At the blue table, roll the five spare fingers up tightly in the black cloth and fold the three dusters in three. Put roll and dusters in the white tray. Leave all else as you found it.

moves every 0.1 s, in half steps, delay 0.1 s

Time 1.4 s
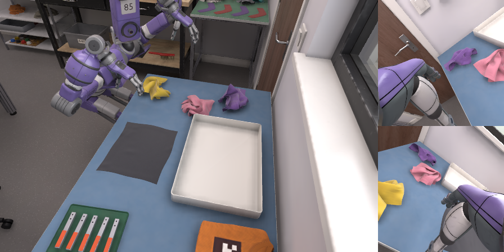C544 R437655470500600500597500477096t515488623i521606624m504606625r487607622e372665454 L496630541500600500403500524096t515512623i521394624m504394625r487393622e480622610

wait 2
R500502500 L500502500
Re491496503 Le501498502
Re487492504 Le501494504
R500500500e483488506 Le504492505
Re479486507
Re477486508 Le504492505
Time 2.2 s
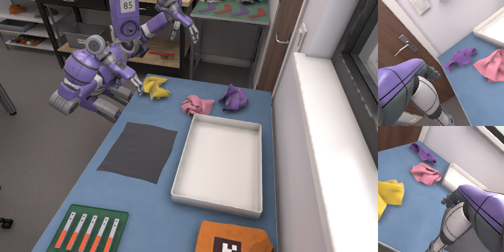C544 R437656470500600500597500477096t515488623i521606624m504606625r487607622e370663454 L496630541500600500403500524096t515512623i521394624m504394625r487393622e480621610

Re475484508 L502502499e502490506
Re473480509 Le503488508
Re472478509 Le504488507
Re468476511 Le505486509
R500502500e468472513 Le503484509
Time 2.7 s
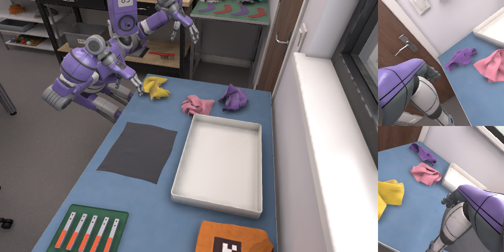C544 R437656470500600500597500477096t515488623i521606624m504606625r487607622e363658456 L496630541500600500403500524096t515512623i521394624m504394625r487393622e481618612

Re466470513 Le501484510
Re468470513 L500502500e501484510
Re472468511 Le501482510
Re472468511 Le503482509
Re470462512 Le501480510
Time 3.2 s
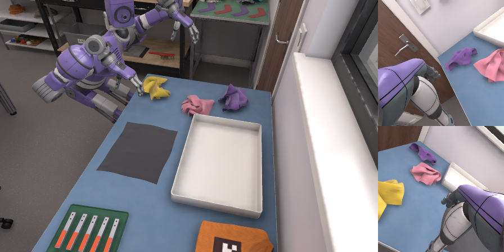C544 R437656470500600500597500477096t515488623i521606624m504606625r487607622e355651460 L496630541500600500403500524096t515512623i521394624m504394625r487393622e482614615

Re472462511 Le501480510
Re472460511 Le499478511
Re476462510 Le499480509
Re482468508 Le500482506
Re482466508 Le500480506
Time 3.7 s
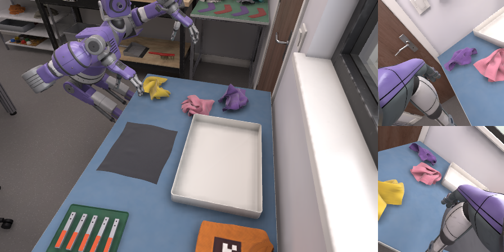C544 R437656470500600500597500477096t515488623i521606624m504606625r487607622e348640463 L496630541500600500403500524096t515512623i521394624m504394625r487393622e482608617

Re480458509 Le499478509
Re482460508 Le499480509
Re485466505 Le498482507
Re489470504 Le499484504
Re489466504 Le499482504
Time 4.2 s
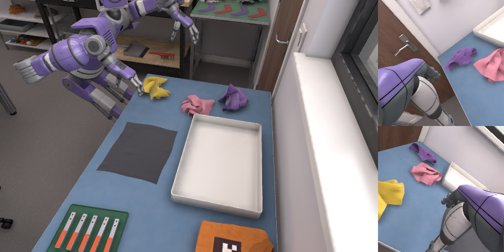C544 R437656470500600500597500477096t515488623i521606624m504606625r487607622e343631464 L496630541500600500403500524096t515512623i521394624m504394625r487393622e482603619

Re487460504 Le498478507
Re491462503 Le498480507
Re492466503 Le499482504
Re492464503 Le499480504
Re492460503 Le498476507
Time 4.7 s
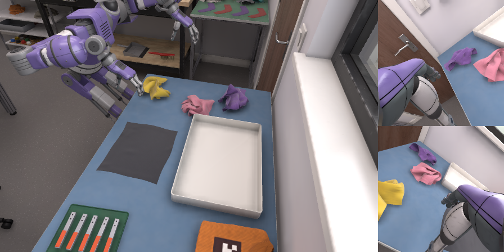C544 R437656470500600500597500477096t515488623i521606624m504606625r487607622e341622465 L496630541500600500403500524096t515512623i521394624m504394625r487393622e481598620

Re494460502 Le499476504
Re496460499 Le497478505
Re497466499 Le499482503
Re497466499 Le499482503
Re499460498 Le497476503
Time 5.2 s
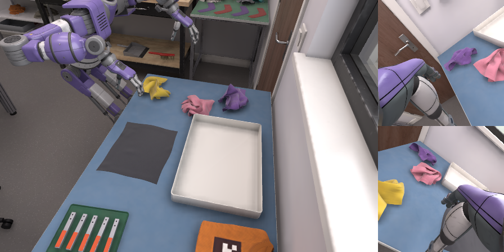C544 R437656470500600500597500477096t515488623i521606624m504606625r487607622e339611466 L496630541500600500403500524096t515512623i521394624m504394625r487393622e481592622

Re501460496 Le497478503
Re501468497 Le496482501
Re501470497 Le496482501
Re503468497 L500498500e494478502
Re503468497 Le495478504
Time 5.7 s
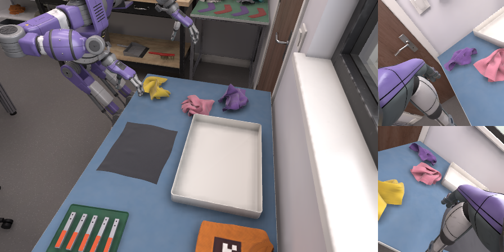C544 R437656470500600500597500477096t515488623i521606624m504606625r487607622e339602465 L496630541500600500403500524096t515512623i521394624m504394625r487393622e480587622

R500498500e503474497
Re503478497 Le497488503
hold
Re503484497 L500496500e496488501
Le497490503
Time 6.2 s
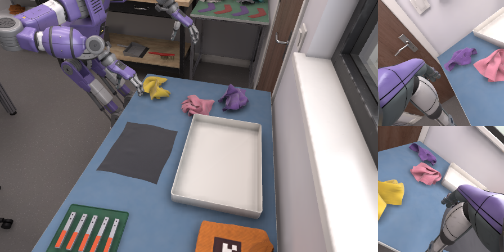C544 R437656470500600500597500477096t515488623i521606624m504606625r487607622e340595464 L496630541500600500403500524096t515512623i521394624m504394625r487393622e479582623

L500494500
Re501492497
R500496500
hold
hold
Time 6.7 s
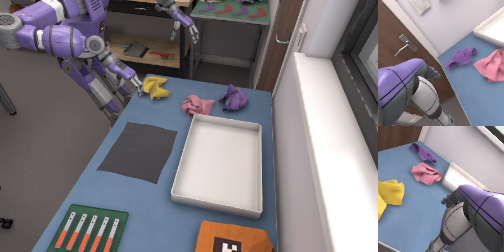C544 R437656470500600500597500477096t515488623i521606624m504606625r487607622e341592464 L496630541500600500403500524096t515512623i521394624m504394625r487393622e478581623

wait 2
B500498500
B500496500
R499500498 B500494500
B500492500
B500489500
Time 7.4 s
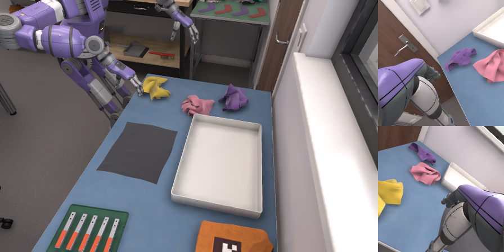C544 R437656469500600500597500477096t515488623i521606624m504606625r487607622e340592462 L495630540500600500403500524096t515512623i521394624m504394625r487393622e478581621

B500486500
B501484500
B501482500
B500480500
B500478500
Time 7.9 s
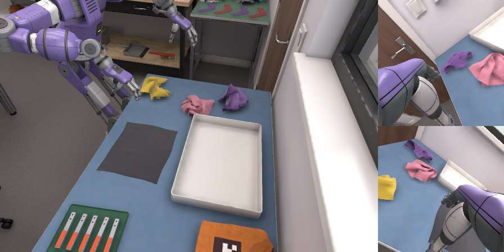C544 R435656462500600500597500477096t515488623i521606624m504606625r487607622e339592455 L494630532500600500403500524096t515512623i521394624m504394625r487393622e476581614

B500476500
B500474500
B501472500
B501471500
B501469500
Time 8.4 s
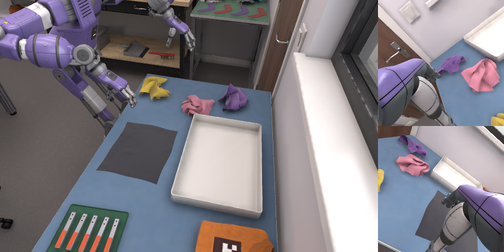C544 R432655449500600500597500477096t515488623i521606624m504606625r487607622e336592442 L491630519500600500403500524096t515512623i521394624m504394625r487393622e473581601

B500468500
B500466500
B501465500
B501463500
B501463500
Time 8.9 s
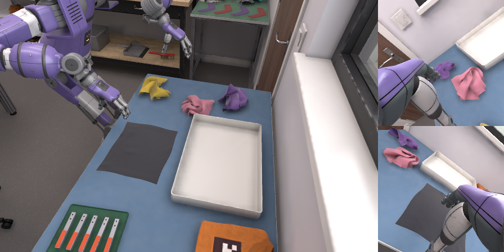C544 R428655432500600500597500477096t515488623i521606624m504606625r487607622e332592425 L487630502500600500403500524096t515512623i521394624m504394625r487393622e470581584

B500462500
B500461500
B501460500
B501459500
B501459500
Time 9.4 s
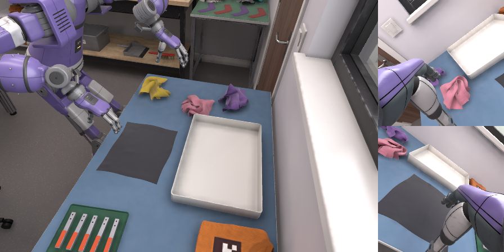C544 R424655412500600500597500477096t515488623i521606624m504606625r487607622e327592405 L482630482500600500403500524096t515512623i521394624m504394625r487393622e465581564

B501459500
B501460500
B500459500
B500459500
B501459500
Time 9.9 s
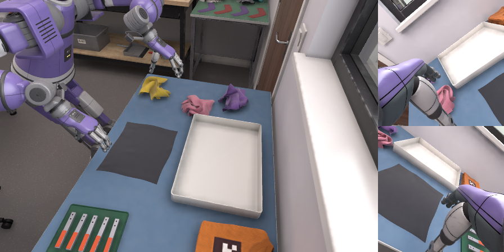C544 R419655390500600500597500477096t515488623i521606624m504606625r487607622e322592383 L477630461500600500403500524096t515512623i521394624m504394625r487393622e460581543

B501461500
B501461500
B500462500
B500462500
B501463500
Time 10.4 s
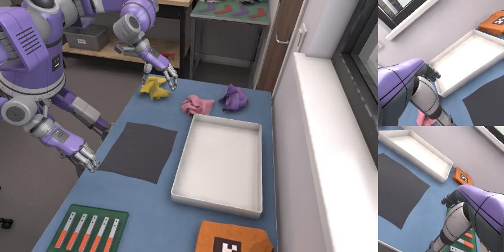C544 R414655369500600500597500477096t515488623i521606624m504606625r487607622e318592363 L473630440500600500403500524096t515512623i521394624m504394625r487393622e456581522

B501464500
B501466500
B500468500
B500469500
B501471500
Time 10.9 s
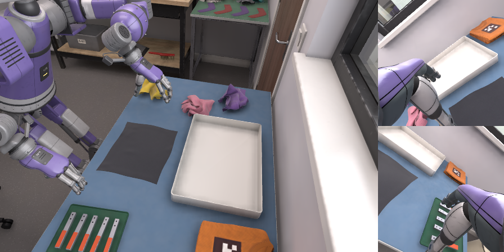C544 R410655351500600500597500477096t515488623i521606624m504606625r487607622e314592344 L469630421500600500403500524096t515512623i521394624m504394625r487393622e451581503

B501472500
B500474500
B500476500
B500478500
B501480500
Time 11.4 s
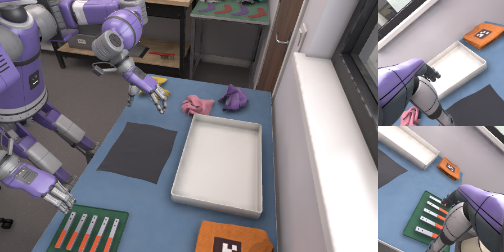C544 R407656337500600500597500477096t515488623i521606624m504606625r487607622e310592330 L465630407500600500403500524096t515512623i521394624m504394625r487393622e448581489

B501482500
B500484500
B500487500
B500489500
B500491500
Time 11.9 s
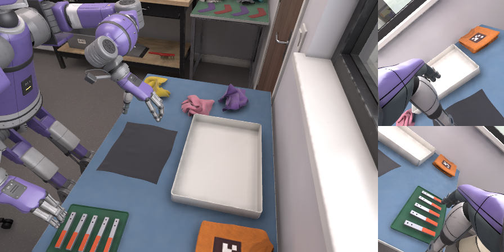C544 R405656328500600500597500477096t515488623i521606624m504606625r487607622e308592321 L463630398500600500403500524096t515512623i521394624m504394625r487393622e446581480

B500494500
B500496500
hold
hold
hold
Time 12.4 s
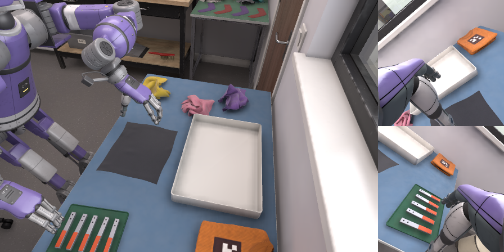C544 R404655325500600500597500477096t515488623i521606624m504606625r487607622e308592318 L462630395500600500403500524096t515512623i521394624m504394625r487393622e445581477

R503502501 L501500510
R507504502500498500500r500499500 L501500521500502500500t500498501i500502501m500502500r500502500
R511508503500496500500t500505502i500497501m500498500e511508496 L502500539500506500500t500493502i500504501
R516514505500494500500t500502501i500498501r500498500e516510492 L506502555500508500500t500499500i500502500m500502500r500502500
R521516506500494500500t500507502i500496501m500497500e520514491 L504504570500510500500t500499500i500501500m500503500r500503500
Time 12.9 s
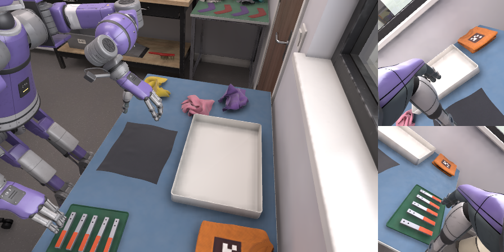C544 R406657325500600500598500478096t515490624i521604625m504605625r487606622e309593317 L463630401500600500404500526096t515508624i521398625m504395625r488395622e445581482

R523520505500494500500t500501500i500499500r500498500e526510489 L504506581500512500500t500498500i500502500
R523520505500494500500t500499500e526508489 L502506583500514500500t500496501i500504501m500501500r500504500
R521520506500494500500t500499500i500503499m500498500r500498500e528506491 L502506582501516502500t500488502i500508501m500502500r500505500
R520520504500494500500i500503499 L500508582501516502500t500497500i500503500m500505500
R518520504500494500500 L499508578500516500500t500492501i500504501m500503500r500504500
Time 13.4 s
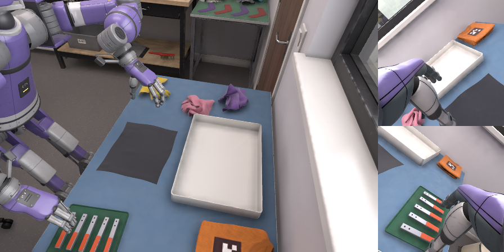C544 R412662326500600500599500484094t515492624i521598626m504602625r488603622e316596314 L464631422500600500408500538084t515501625i521404626m504399625r488401622e441583506

R516522503500496500500t500504501r500499500 L499510578500518500500t500503499i500500499m500502500r500502500
R516522503500496500500t500510502i500499500m500497500 L499512578500520500500t500499499i500503499m500505500r500504500
R513522502t499500500i500504499m500499500 L496512577501520502500i500502499
R511522503t500505501i500502500m500498501 L496512577501520502500t500497499i500503500m500505500r500504500e440502573
R511522503t500494498i500505498m500501500 L494516576500522500500t500496500i500505500m500502500e435502570
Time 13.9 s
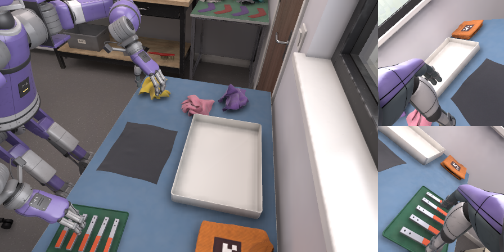C544 R416668327500600500599500488087t515497626i521598627m504600625r488602622e323593312 L463634443500600500416500554078t515499624i521407625m504406625r488406622e429586529

R511520501t500496499 L493518574500522500500t500486501i500510501m500504500r500504500e434506562
R509520501 L490522573500524500500t500498500i500502500m500504500e430510557
R509520501 L490524571500526500500t500491500i500505500r500504500
R509524501 L490530573500528500500t500502500i500499500m500502500r500502500
R506524500 L488534571503530501500t500498500i500502500r500504500
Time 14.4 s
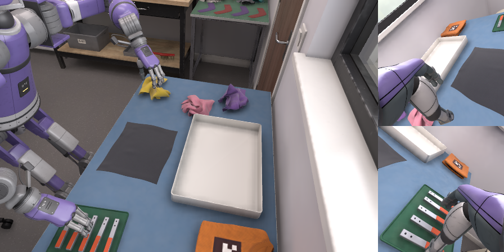C544 R419674328500600500599500487093t515493624i521601625m504601625r488602622e330591310 L461640463500600499430501571061t515489625i521415625m504411625r488412622e411587546

R504520501 L487530563502528499500t500502500i501500500m500504500
R504518501 L488526552500524500500i500501500m500503500
R503514501 L492520539500518500500t500499500i500501500m500501500
R502508499 L495512523500512500500t500492500i499505500m500501500
L497506509t500499500i500501500
